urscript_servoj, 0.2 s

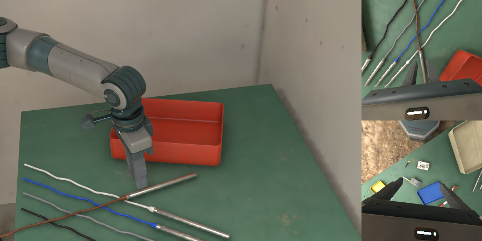R joints 92 -4 -76 67 -93 103 -109, 634 127 1029, 0 0 -100, 0 100 0, 128. L joints -45 78 43 105 77 -87 60, 392 674 860, 5 6 -100, -80 60 0, 29. Torso joints 678. Camera 871 -61 1727, -35 70 -63, 89 46 1
servoj([1.6057, -0.0730, -1.3345, 1.1756, -1.6305, 1.7989, -1.8962]) # right
rq_move(0) # right
servoj([-0.7925, 1.3582, 0.7562, 1.8353, 1.3487, -1.5214, 1.0451]) # left
rq_move(198) # left
set_torso([0.678])

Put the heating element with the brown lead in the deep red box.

servoj([-0.8008, 1.3629, 0.6874, 1.8240, 1.3321, -1.4446, 1.0527]) # left
